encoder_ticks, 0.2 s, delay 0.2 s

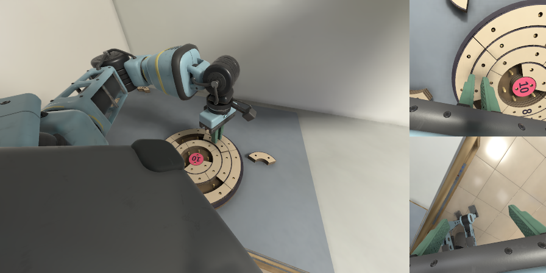R joints 152 74 -90 129 -68 105 -112, 376 -328 181, 0 0 -100, -17 -99 0, 110. L joints 124 65 -82 126 -87 95 -20, 428 285 68, 1 0 -100, -99 -14 -1, 13. Torso joints 269. Base. Head 52 47. Camera 204 63 409, 42 54 -73, 79 -62 0
3776,2885,1025,3513,1276,3239,771,110,3458,2785,1114,3485,1060,3132,1816,13,269,0,0,2048,2640,2582

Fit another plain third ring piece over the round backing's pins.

3776,2884,1025,3512,1276,3239,771,110,3435,2787,1104,3487,1034,3113,1814,13,269,0,0,2048,2639,2582
